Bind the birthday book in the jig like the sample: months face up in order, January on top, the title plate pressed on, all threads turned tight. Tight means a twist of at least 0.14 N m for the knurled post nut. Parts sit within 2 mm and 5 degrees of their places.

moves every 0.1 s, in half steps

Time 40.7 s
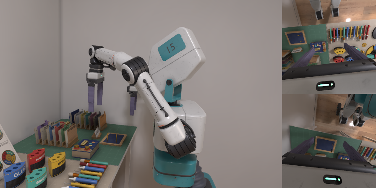C510 R494592575500600500493500400128e557538613 L449568498500600500493500400128e497516441

hold
R500496500 L500496500
R500486500e500488500 L500486500e500486500
R500474500e500474500 L500474500e500472500
R500464500e500462500 L500464500e500462500
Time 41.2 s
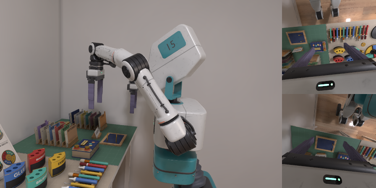C510 R494589575500600500493500400128e557535613 L449565498500600500493500400128e497513442

R500454500e500456497 L500454500e500460503
R500448500e500454497 L500448500e500460503
R500454500e499458498 L500454500e500460503
R500460500e500460500 L500460500e500460500
R500462500e500460500 L500462500e500460500
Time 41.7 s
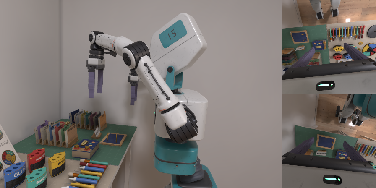C510 R494575575500600500493500400128e557523613 L449551498500600500492500400128e497502442

R500460500e500460500 L500460500e500460500
R500460500e500460500 L500460500e500460500
R500462500e500460500 L500460500e500460500
R500462500e500460500 L500462500e500460500
R500462500e500462500 L500464500e499460498
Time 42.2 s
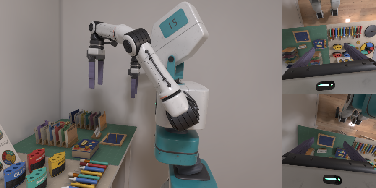C510 R494564575500600500493500400128e557511613 L449540498500600500493500400128e497490442

R500462500e500462500 L500462500e499460498
R500462500e500462500 L500460500e500460500
R500460500e500460500 L500460500e500460500
R500464500e500462503 L500466500e499460498
R500476500e498468504 L500476500e499460496
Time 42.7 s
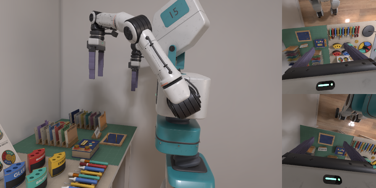C510 R494554575500600500493500400128e557501613 L450530498500600500493500400128e497479442

R500490500 L500488500
hold
hold
hold
hold
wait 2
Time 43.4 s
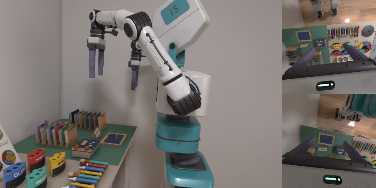C510 R494553575500600500493500400128e557499613 L450529498500600500493500400128e497477442

L499502506504498499500
L503504513508494497500
L504506522512490496500
L505508529515486493500
L506508538520482490500
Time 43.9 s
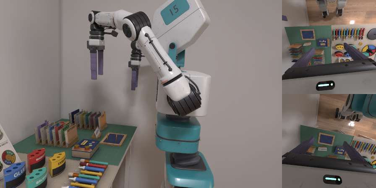C510 R494553575500600500493500400128e557499613 L450530502502600507498507400128e496477440

L508506547526478488500
L510502553529474485500
L512496559533470480500
L514490565536464475500
L514480567537460469500
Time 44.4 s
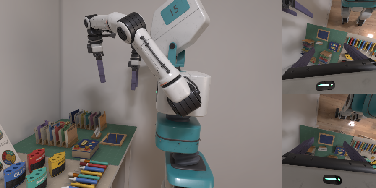C510 R494553575500600500493500400128e557499613 L453530518513591538530533411128e491480434

L512470569538456461500
L508458570540452454500
L503448566540448447500
L495436559541446438500
L485426549542444430500
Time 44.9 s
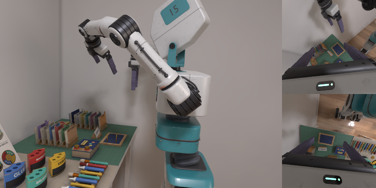C510 R494553575500600500493500400128e557499613 L455520535521565573577535446128e486484425

L471418538540444421500e477530450
L457414523540444411500e475534451
L440418508540446404500e479534450
L428424492540448398500e482536451
L415436475542450390500e484538449
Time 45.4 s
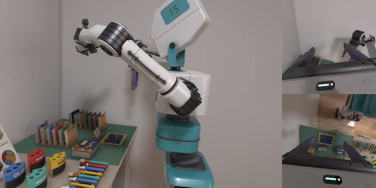C510 R494553575500600500493500400128e557499613 L442495541505513599591458501128e480493412

L402452457542454384500e487540450
L395472442543458382500e489542450
L394498430544460380500e492544450
L396524421545460377500e495544451
L405550412545460377500
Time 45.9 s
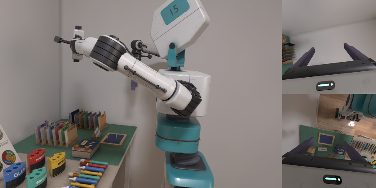C510 R494553575500600500493500400128e557499613 L413491524462492592496401489128e478504399

L417572408546460379500
L434596404547462381500
L453614403547460383500e507544454
L472626398544456386500e514536456
L486634387540450388500e519538453
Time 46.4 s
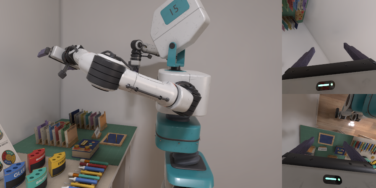C510 R494553575500600500493500400128e557499613 L397518497432519571427471438128e480516385

L495642365537444391500e525542448
L498638340533436399500e533542444
L504630315527430411500e540542444
L515620299522430420500e549542442
L531610297517432427500e554538446
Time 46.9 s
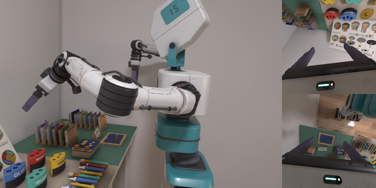C510 R494553575500600500493500400128e557498614 L398555452436564542486544411128e491528369

L554600307515434431500e556532452
L574588324513438435500e558524458
L587574345511442439500e553522464
L598558365509448443500e552518470
L601548382508454448500e552512473
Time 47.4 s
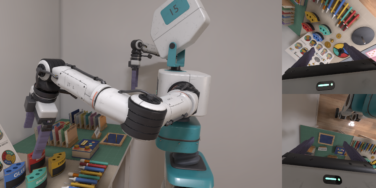C510 R494553575500600500493500400128e557498613 L417577409463590524556542429128e507535357

L600536400507458454500e550510477
L597524416506462458500e544506482
L589514429504466462500e539504485
L579508442503472468500e536502488
L567504453504478472500e528502491
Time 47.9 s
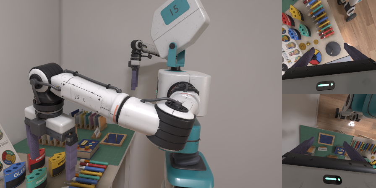C510 R494553575500600500493500400128e557499613 L446584384495597523591514461128e520537352

L558502463503482478500
L546500472502486483500
L534498482500490487500
L520498490500494493500
hold
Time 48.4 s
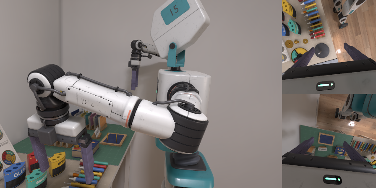C510 R494553575500600500493500400128e557499613 L457584377506597525596501473128e525537351

hold
hold
hold
B500500499
B499500495
L500500500 B498500489
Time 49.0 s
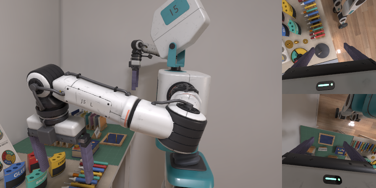C510 R495553575500600500492500400128e558499613 L456584378507597525596500472128e524537351

B498500481
B497500474
L498500501 B496500467
R501500502 B495500460
B494500454
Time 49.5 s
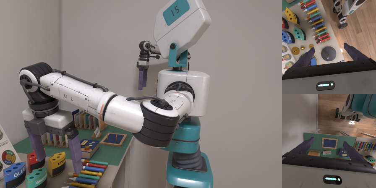C510 R507553581500600500481500402128e574499613 L447584390509597524592500462128e512537355

L498500501 B493501448
B492501442
R502500499 B492500438
B491500434
B491501429
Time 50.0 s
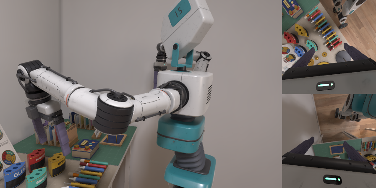C510 R538553591500600500457500410128e607499605 L431584420515597521580500439128e487537369

L501500502 B490501425
B490501423
L500500500500500500500 B490501421
L500500500 B490501419
B489500418
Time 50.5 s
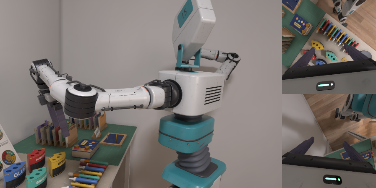C510 R576553591500600500432500427128e646499584 L423584461521597515557500418128e461537394

L500500500500500500500 B489500418
B489501419
B490501420
B490501422
B490501424
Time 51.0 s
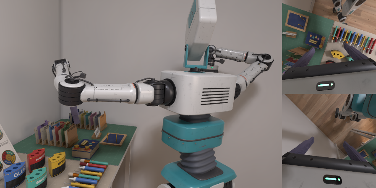C510 R613553579500600500412500452128e678499551 L427584502525597508530500404128e443537428

B490501427
B491500430
B492500434
L500500500 B492500439
B493501444
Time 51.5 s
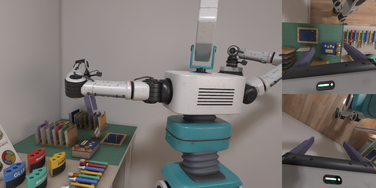C510 R640553561500600500403500476128e696499517 L441584534526597501504500400128e437537459

B493501450
B494500456
L499500498 B495500462
B496500468
R498500501 B497500476
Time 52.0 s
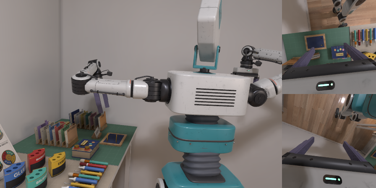C510 R652553549500600500401500490128e702499493 L452584550526597497490500401128e437537479

B498500483
R498500501 L499500498 B499500490
B501500496
B510500500
B524500501
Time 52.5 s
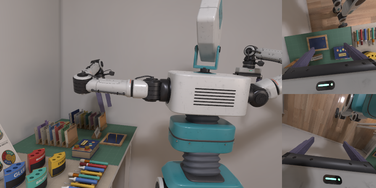C510 R655553547500600500400500493128e702499490 L454584555526597497487501401128e438537484

B539500501
B549500500
B555500500
B557500500
B554500500
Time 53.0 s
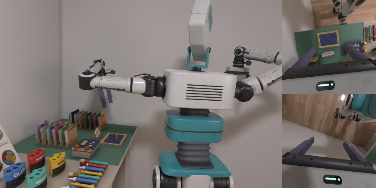C510 R653553577500600500400500493128e700499517 L452584585526597497487500401128e436537511

B547500500
B536500501
B522500501
hold
hold
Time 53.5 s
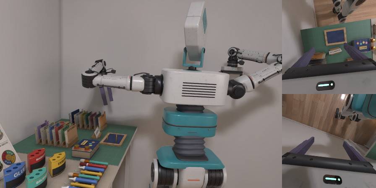C510 R651553591500600500400500493128e699499534 L451584598526597496487500401128e435537528

hold
hold
hold
hold
hold
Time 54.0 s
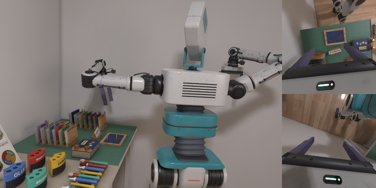C510 R652553590500600500400500493128e699499534 L451584598526597497487500401128e435537527

L503528500499500496460
L504560502498500491460
L504582502497500487460
L502592503498500484500
L504596502499500483460
